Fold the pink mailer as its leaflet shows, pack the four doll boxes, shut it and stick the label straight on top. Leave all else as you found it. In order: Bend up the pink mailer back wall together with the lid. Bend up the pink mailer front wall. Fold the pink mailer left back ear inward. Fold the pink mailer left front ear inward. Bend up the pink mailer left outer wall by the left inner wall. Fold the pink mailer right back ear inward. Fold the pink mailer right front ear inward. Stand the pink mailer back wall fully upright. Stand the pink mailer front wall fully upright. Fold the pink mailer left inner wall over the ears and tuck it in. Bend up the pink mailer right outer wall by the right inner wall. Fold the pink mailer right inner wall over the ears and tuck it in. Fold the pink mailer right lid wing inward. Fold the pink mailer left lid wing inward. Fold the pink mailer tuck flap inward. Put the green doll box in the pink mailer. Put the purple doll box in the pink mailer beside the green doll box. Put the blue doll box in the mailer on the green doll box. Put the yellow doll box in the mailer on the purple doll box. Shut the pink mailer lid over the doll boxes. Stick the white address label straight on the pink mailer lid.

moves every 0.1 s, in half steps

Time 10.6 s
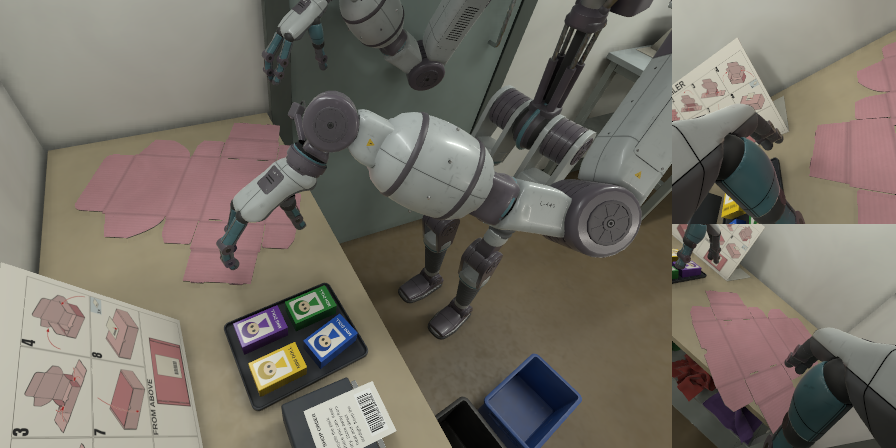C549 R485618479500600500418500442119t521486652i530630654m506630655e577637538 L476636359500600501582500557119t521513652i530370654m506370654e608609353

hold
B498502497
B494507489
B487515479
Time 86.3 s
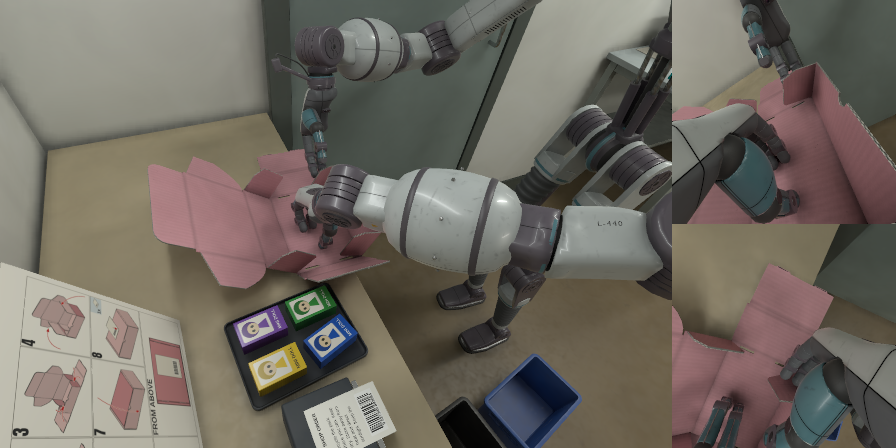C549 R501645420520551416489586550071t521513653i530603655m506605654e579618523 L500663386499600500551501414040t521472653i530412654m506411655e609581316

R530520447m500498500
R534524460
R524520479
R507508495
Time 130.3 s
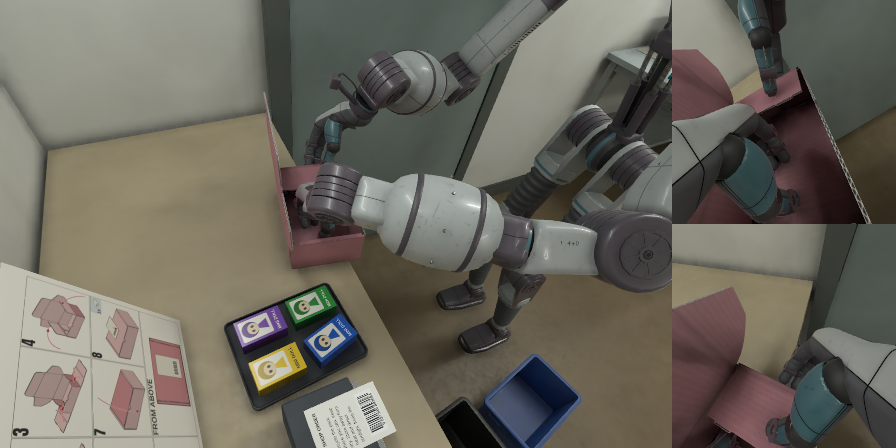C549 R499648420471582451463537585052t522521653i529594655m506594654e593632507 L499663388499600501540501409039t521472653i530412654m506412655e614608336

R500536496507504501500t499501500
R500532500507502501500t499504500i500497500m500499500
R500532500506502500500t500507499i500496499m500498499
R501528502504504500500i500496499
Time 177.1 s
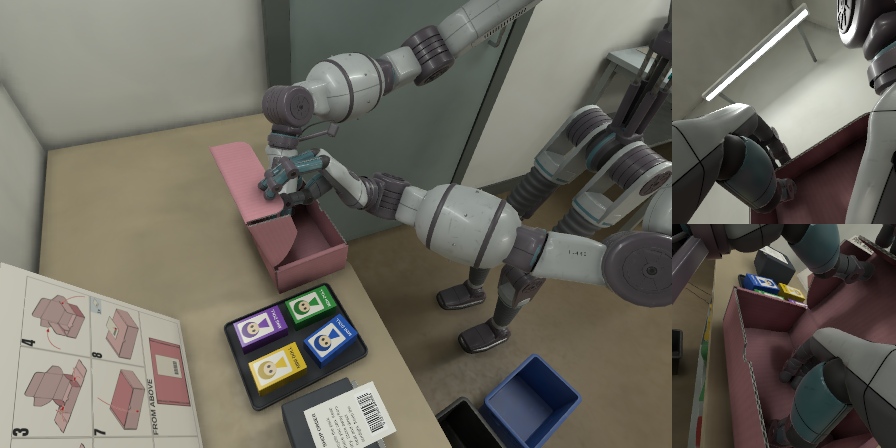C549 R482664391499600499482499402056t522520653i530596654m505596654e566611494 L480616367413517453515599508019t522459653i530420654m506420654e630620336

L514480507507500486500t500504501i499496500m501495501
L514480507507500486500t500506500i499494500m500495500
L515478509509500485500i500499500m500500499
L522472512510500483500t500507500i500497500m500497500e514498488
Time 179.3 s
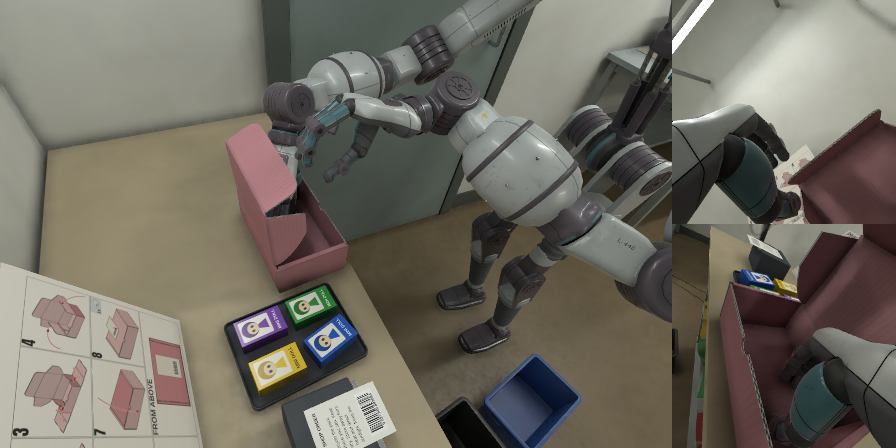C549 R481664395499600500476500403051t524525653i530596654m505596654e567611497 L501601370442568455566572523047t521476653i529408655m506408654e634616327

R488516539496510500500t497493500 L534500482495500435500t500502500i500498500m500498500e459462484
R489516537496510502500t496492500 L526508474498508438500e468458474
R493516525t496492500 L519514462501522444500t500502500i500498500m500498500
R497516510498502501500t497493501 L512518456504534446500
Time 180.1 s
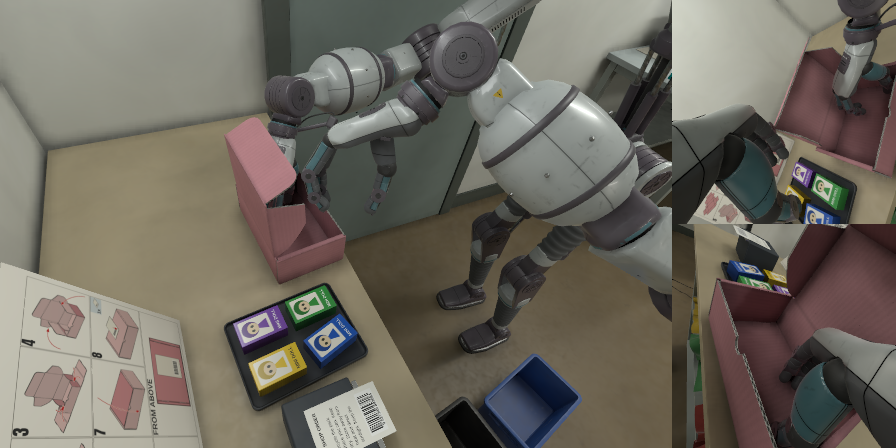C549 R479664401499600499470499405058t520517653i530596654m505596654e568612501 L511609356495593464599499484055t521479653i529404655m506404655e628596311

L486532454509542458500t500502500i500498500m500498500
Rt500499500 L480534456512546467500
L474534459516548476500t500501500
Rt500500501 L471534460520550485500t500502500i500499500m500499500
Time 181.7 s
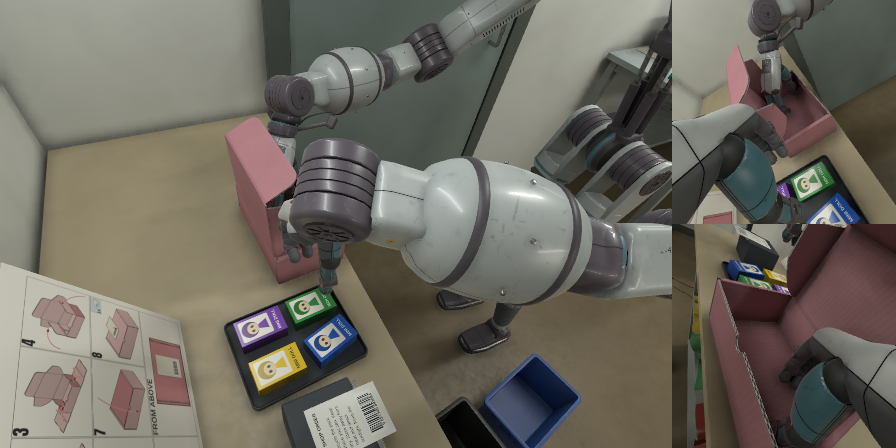C549 R479664401500600500470500405056t521519653i530596654m505596654e568612502 L498625337507599486546484412061t521483653i530401654m506401655e612584314

Rt501502500
hold
hold
R506488493 L493540503502500499500
R513458488 L488576507503500501500t501499500
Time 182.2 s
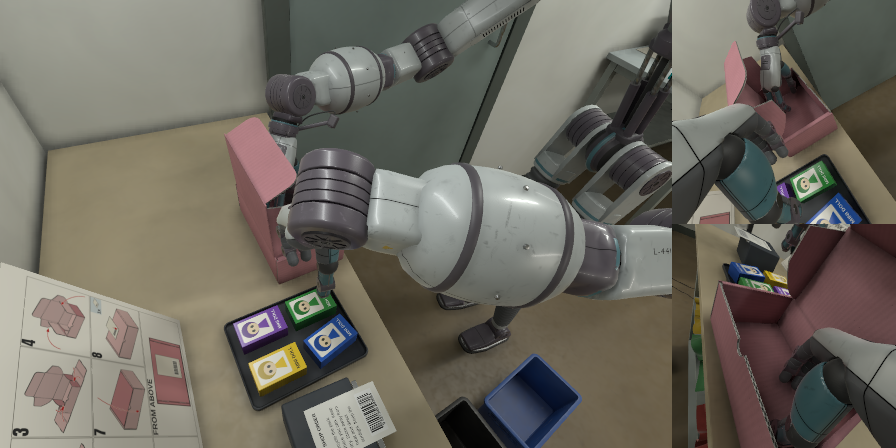C549 R480662400500600499470499405055t522521653i530596654m505596654e568612502 L497631337507599487546485412061t521483653i530401654m506401655e612585315

R516430491486494503500 L487592512503502501500i500501500m500501500
R520414502477488507500i500499500m500499500 L489582509503502503500m500502500
R531408518465480510500t500503500i500498500 L494580511t500496500i500502500m500501500
R534406531455476512500t500501500i500499500 L497574510501500502500t500499500i500501500m500501500
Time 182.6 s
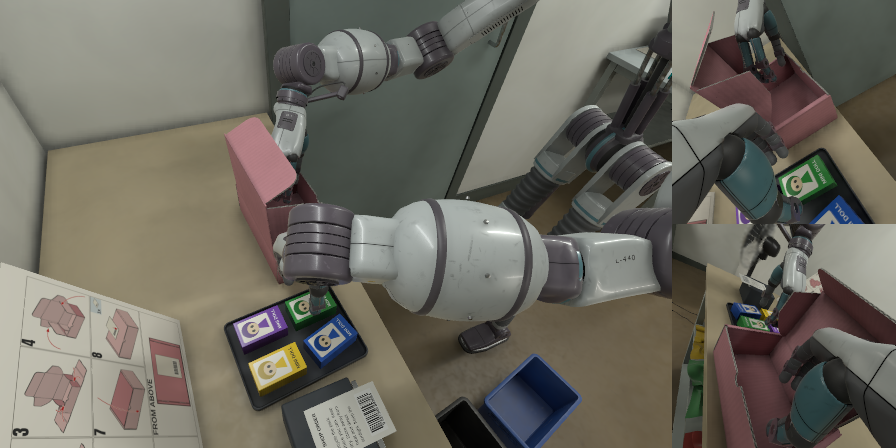C549 R485643401494598480481479404052t522522653i530595654m505595654e570614510 L495648339506599489545487412058t522480653i530403654m506402655e610591321

R519416551453488511500t500502500i500499500 L498560505
R501434566457506507500t500499500m500499500 L500552500
R483452585462526502500 L502550499500500500500
R469466599465540499500 L503546501t500499500i500502500m500502500
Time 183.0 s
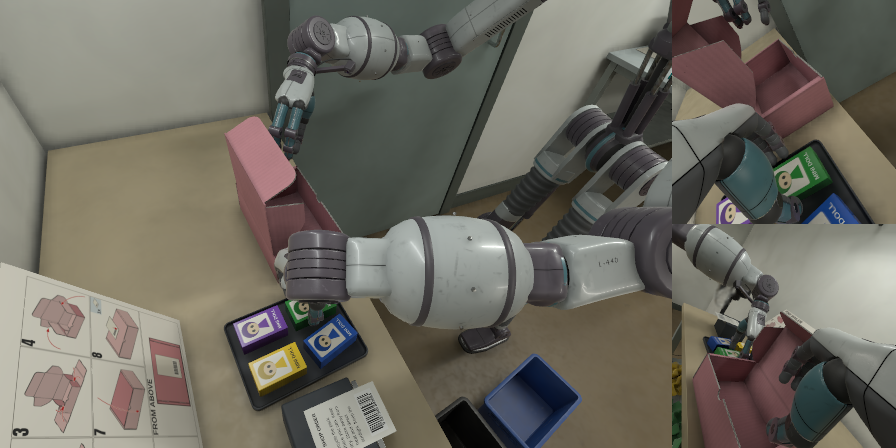C549 R483628415485587453474451417052t522522653i530594654m505594654e582620524 L494659339506599490545488412058t521481653i530403654m506403655e610594324

R463472606466548497500 L500528500t500498500m500501500
R461470605466550497500 L500510500t500494500i500503500m500502500
R461472605466548497500e577540518 Lt500491499i500505499m500503499
R463476595469546498500 Lt500494500i500504500
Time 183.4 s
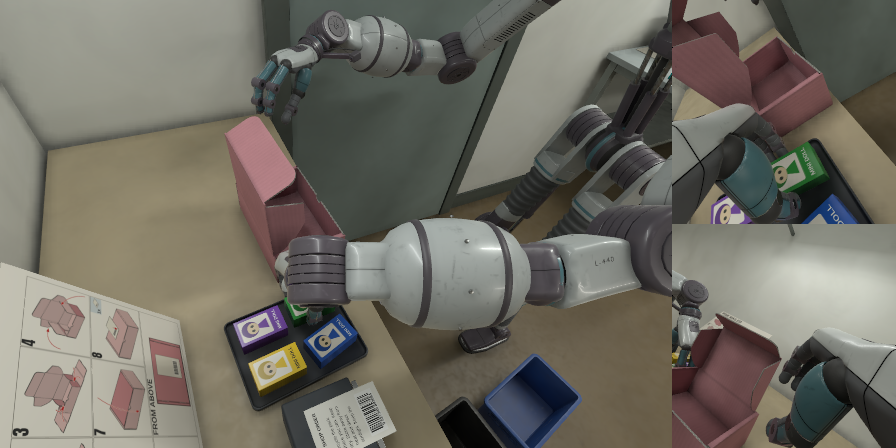C549 R474621437469574441448434446052t522522653i530594654m505594654e597628532 L494660340505599490545489412048t521475653i530407654m506406654e610595325

R478488558482530499500 Lt500494499i500505500m500503499
R491494521494512500500 Lt501494499m500503500
Lt501493499i500505500m500504500
Lt500493499
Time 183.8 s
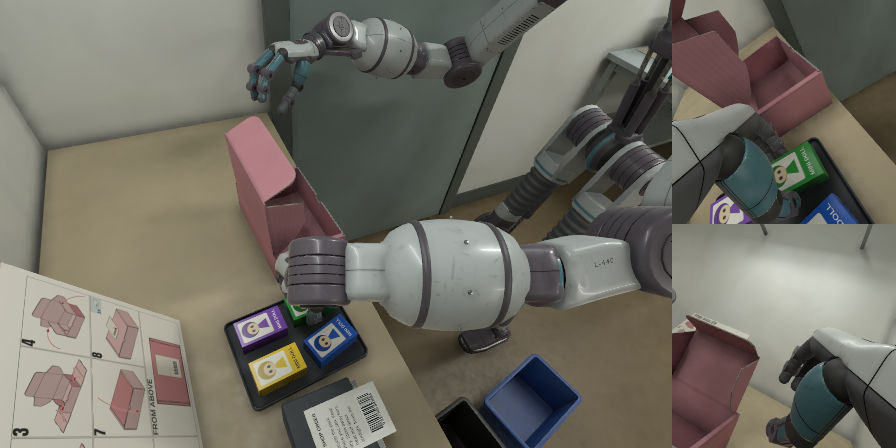C549 R472619442464571440443432454052t522522653i530594654m505594654e603631532 L494660340505599490545488412047t522474653i530408654m506407654e610595325

Li500505499
hold
R500502500 Lt500492499
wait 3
R500502500
R502504499
R502504499
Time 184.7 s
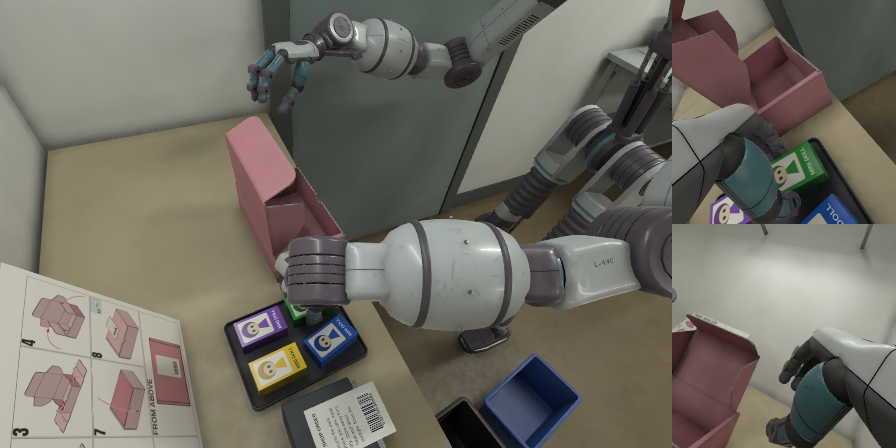C549 R472619442464571440443432454052t522522653i530594654m505594654e603631532 L494661340505599489545488412046t522474653i530408654m506407654e610595325

hold
hold
L501472497
L501438497
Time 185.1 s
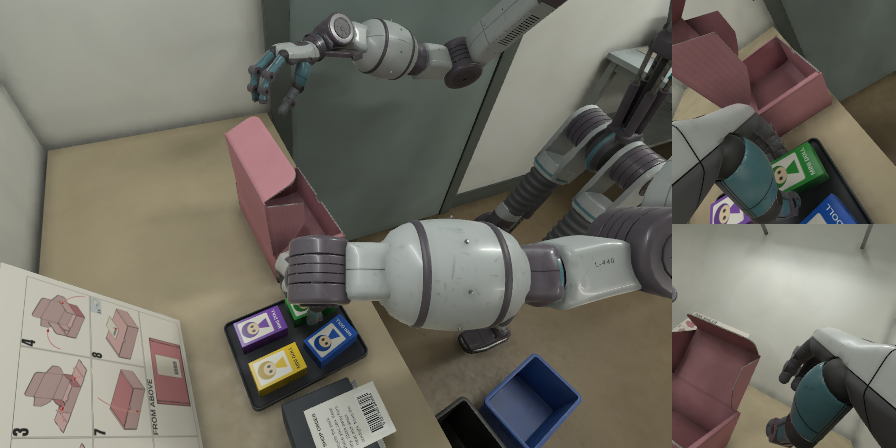C549 R472620442464571440443432454052t522522653i530594654m505594654e604631533 L495659340506599489545488412046t522474653i530408654m506407654e610595325

L503414490e505470470
L511416485500498500500e510470466
L522432491502488499500
L534448503502476499500
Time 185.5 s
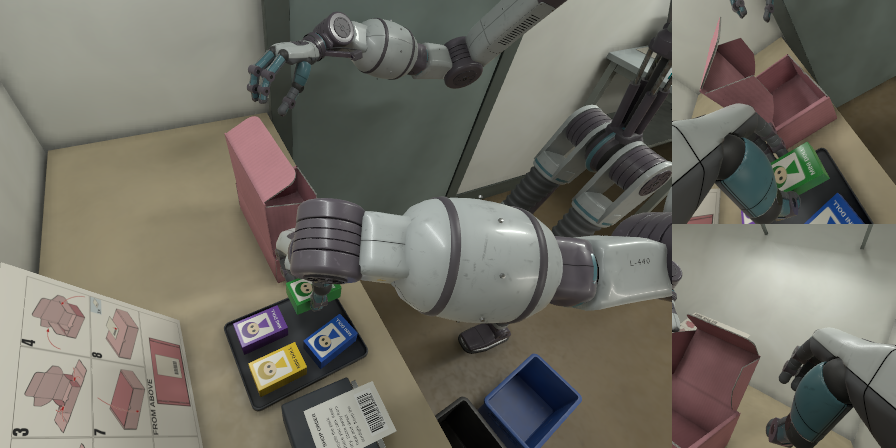C549 R472619442464571440443432454052t522522653i530594654m505594654e603631532 L497641337505599489548488413046t521474653i530408654m506407654e614590317

L551468529503460501500
L567480553503446503500
L573488567503440503500
L572492570503440503500
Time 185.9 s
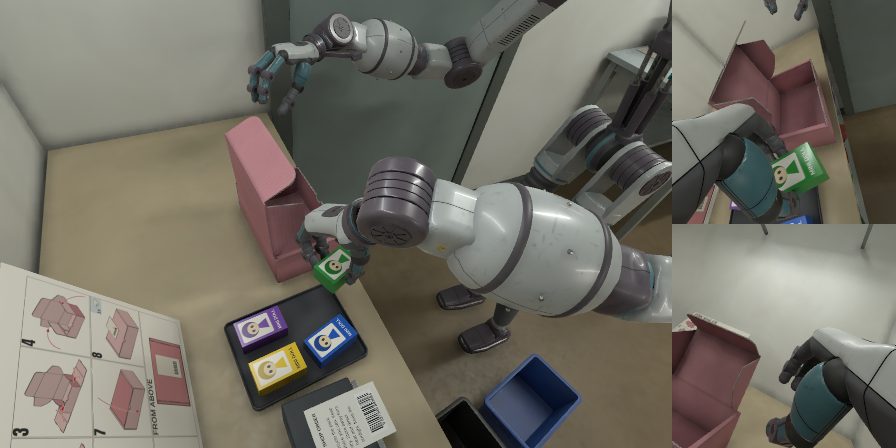C549 R472620442464571440443432454052t522522653i530594654m505594654e603631532 L510636347507599492577490437046t521474653i530408654m506407654e632598310

L564494571503440503500
L555498571503442503500
L535498576503444503500
L515500578503446501500
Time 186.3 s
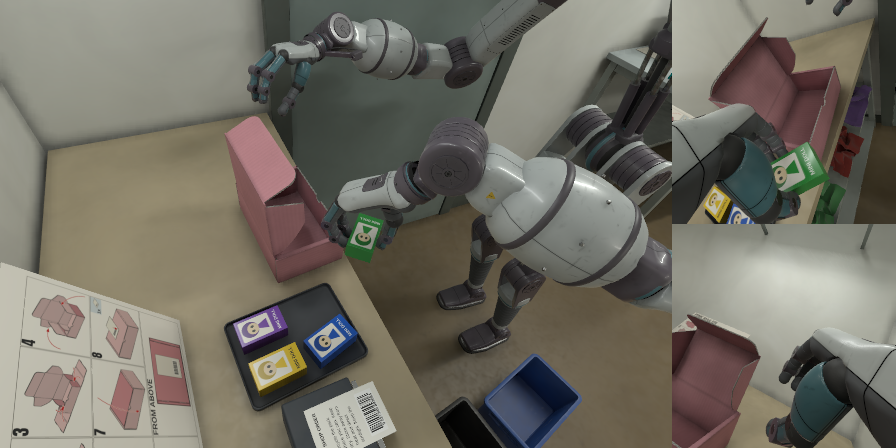C549 R472619442464571440443432454052t522522653i530594654m505594654e603631532 L522635363507600498597493475046t521474653i530408654m506407654e644606311

L486500581502452499500
L459500586500458500500
L444500590499460498500
L436502593499460498500
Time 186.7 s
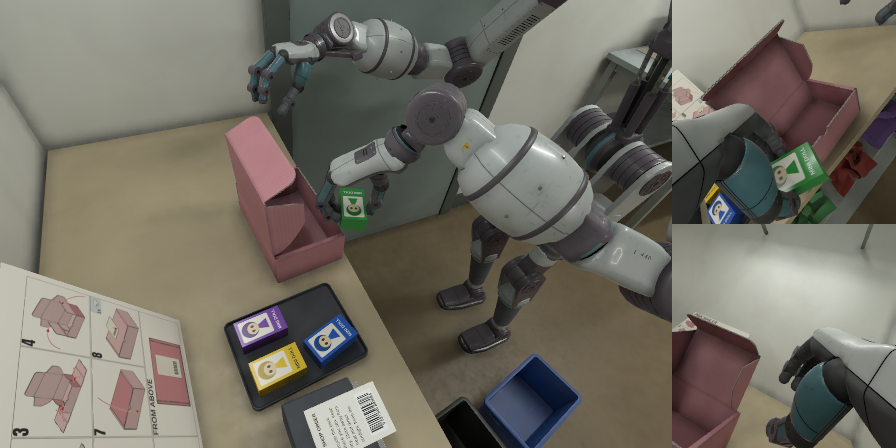C549 R472620442464571440443432454052t522522653i530594654m505594654e603631532 L515635381507600501599493509046t521474653i530408654m506407654e632615327

L433502594498460501500
L435502594498462501500
L435500594498462501500e416496606
L439500588497464499500e422488601
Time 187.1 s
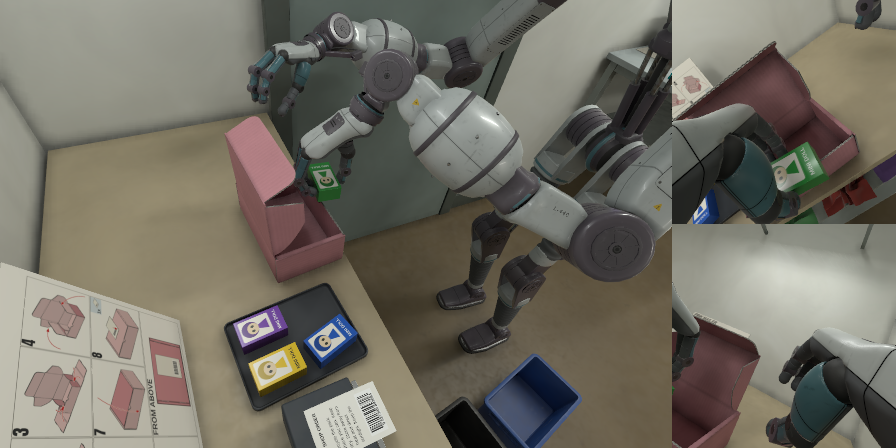C549 R472620442464571440443432454052t522522653i530594654m505594654e603631532 L501635401506600503592493538046t521474653i530408654m506407654e614617350

L460500555497476499500e452490567
L485502521
hold
L501500497501502502500
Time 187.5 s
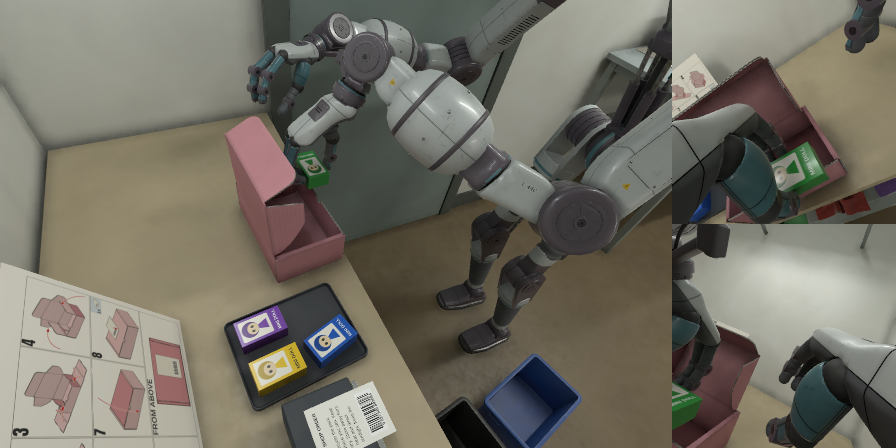C549 R472620442464571440443432454052t522522653i530594654m505594654e603631533 L496635408507600503587493548046t521474653i530408654m506407654e608616359

hold
hold
hold
hold
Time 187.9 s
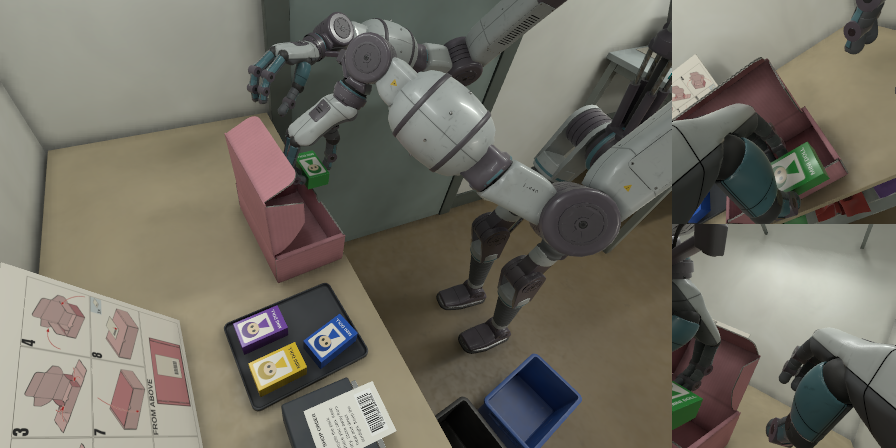C549 R472620442464571440443432454052t522522653i530594654m505594654e603631532 L496635408506600503588493547046t521474653i530408654m506407654e608616359

L502498499
L504498500
hold
hold
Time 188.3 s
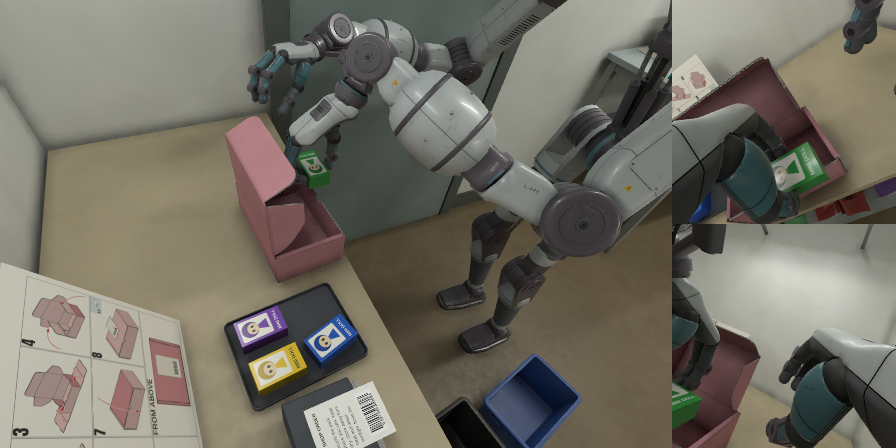C549 R472620442464571440443432454052t522522653i530594654m505594654e603631532 L497635408506600503588493547046t521474653i530408654m506407654e608616358

hold
L472510485
L447520470
L435524464
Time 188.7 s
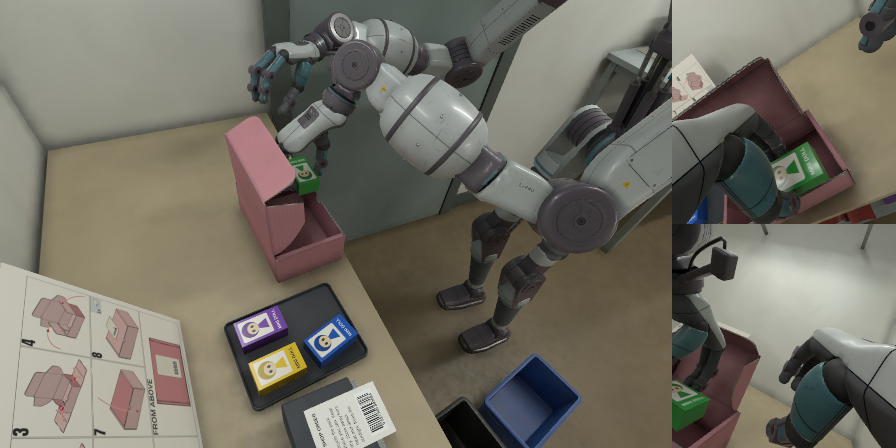C549 R472620442464571440443432454052t522522653i530594654m505594654e603631532 L489637404506600503588493547046t521474653i530408654m506407654e606614359

L441526466
L458536476500502500500
L474548485
L488558492e507508501
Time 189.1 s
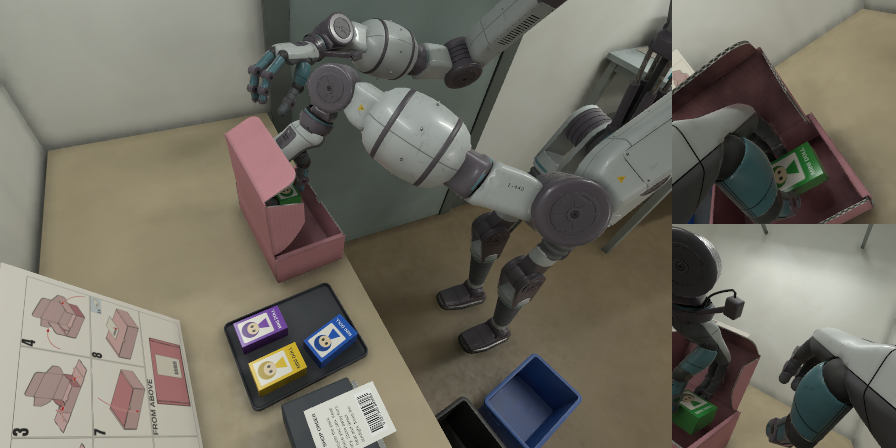C549 R472620442464571440443432454052t522522653i530594654m505594654e603631532 L481646399507600503588492547046t521474653i530408654m506407654e603612360

L494562496e512510502
L497560497e510512504
L497550499e509512505
L500542500e509510505
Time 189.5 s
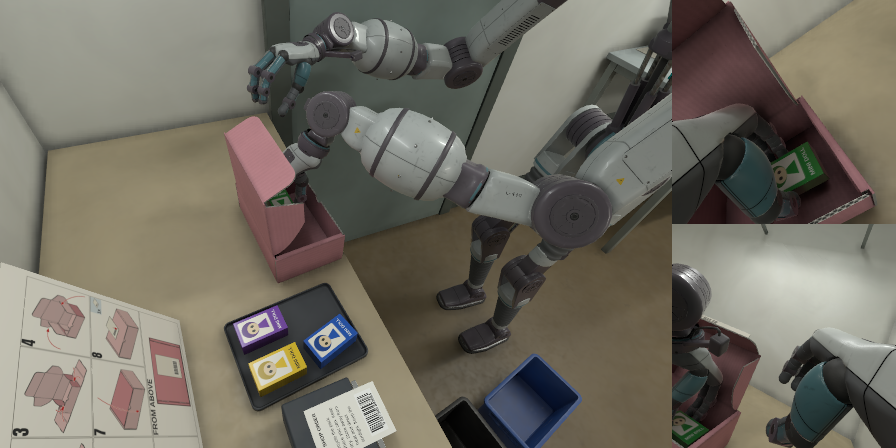C549 R472620442464571440443432454052t522522653i530594654m505594654e603631532 L480658399507600503588492547046t521474653i530408654m506407654e605614361

L500528500
L500512500
L500506500t501494500i500504500m500502500
L500504500t500498500i500501500m500501500
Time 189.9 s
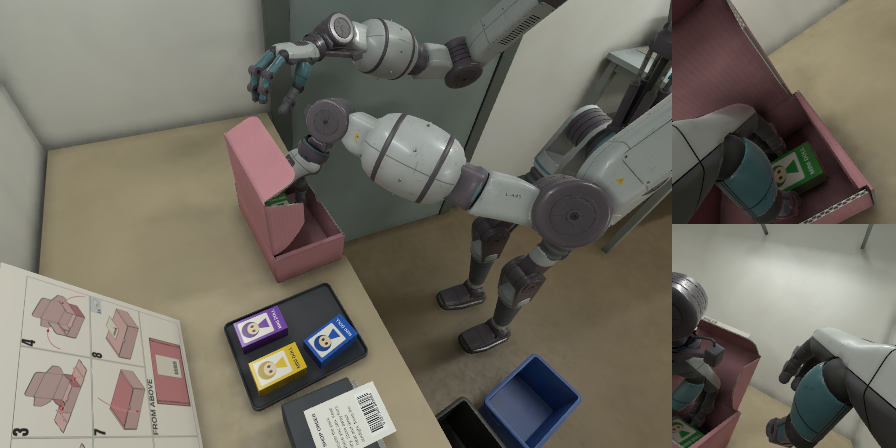C549 R472620442464571440443432454052t522522653i530594654m505594654e604631532 L480661399506600503588493547046t522474653i530408654m506407655e606615362

Lt500501500i500500499m500500499
Li500500499m500499500
Lt500501500i500499500m500499500
Lt500501500
Lt500502500i500499501m500498500
Lt500503500i500498500m500497500
